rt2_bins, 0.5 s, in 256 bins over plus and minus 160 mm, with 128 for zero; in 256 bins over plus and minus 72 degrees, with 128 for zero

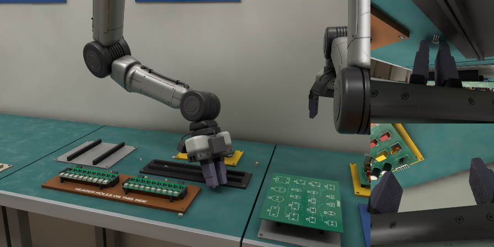R 215 -239 953, 13 -4 -99, 26 97 0, 94. L 29 9 824, -32 -32 -89, 72 -70 0, 12. Base. Camera -724 -172 1186, 91 31 -28, 32 -95 0

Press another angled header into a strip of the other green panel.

0 128 128 128 128 128 128 0 128 127 127 129 127 129 230 128 128 128
